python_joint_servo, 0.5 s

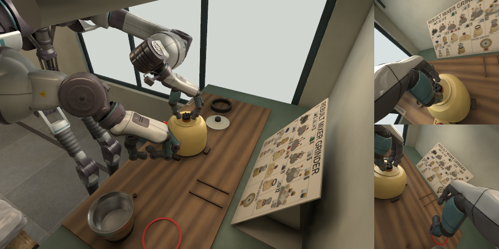R joints 124 54 -119 104 79 -38 26, 746 -216 198, 1 0 -100, 86 51 0, 22, tips 24 29 133, 25 88 135, 9 54 93. L joints 82 27 -70 108 33 -115 100, 695 42 172, 0 0 -100, -79 -61 0, 33, tips 21 -31 153, 33 -84 154, 9 -85 155. Torso joints 518. Base. Camera 1026 -507 629, -40 67 -62, 87 50 -2
right.servo_j([2.158, 0.939, -2.075, 1.822, 1.381, -0.658, 0.461])
right.gripper.move(0.022)
right.move_thumb(0.024, 0.029, 0.133)
right.move_index(0.025, 0.088, 0.135)
right.move_middle(0.009, 0.054, 0.093)
left.servo_j([1.427, 0.466, -1.220, 1.891, 0.568, -2.004, 1.745])
left.gripper.move(0.033)
left.move_thumb(0.021, -0.031, 0.153)
left.move_index(0.033, -0.084, 0.154)
left.move_middle(0.009, -0.085, 0.155)
torso.move(0.518)
base.move(0.000, 0.000, 0.000)

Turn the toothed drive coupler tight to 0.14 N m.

left.servo_j([1.779, 0.386, -1.627, 1.705, 1.098, -2.035, 2.498])
left.move_index(0.033, -0.085, 0.154)
